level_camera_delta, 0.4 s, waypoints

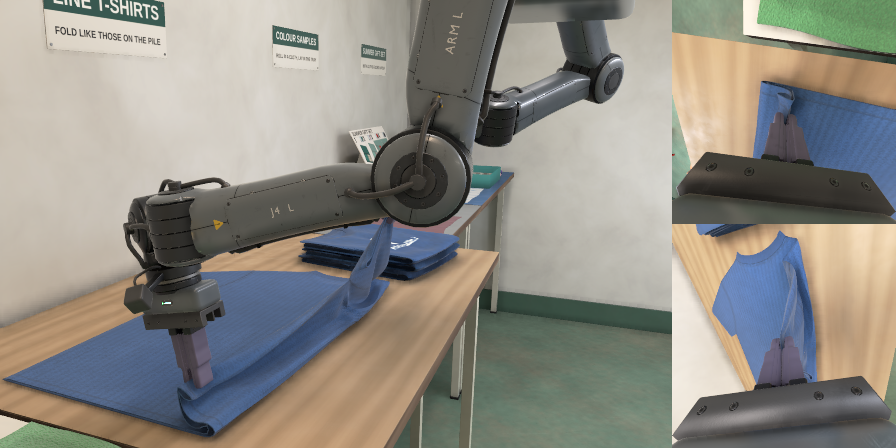R 104 229 1139, -49 85 22, 77 53 -35, 5. L -179 365 738, 19 98 -9, -89 21 41, 4. Base. Camera 423, 0 21 98, 100 0 0

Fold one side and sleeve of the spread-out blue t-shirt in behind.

R530522492505501509495 L499500499500500500499 B500500500
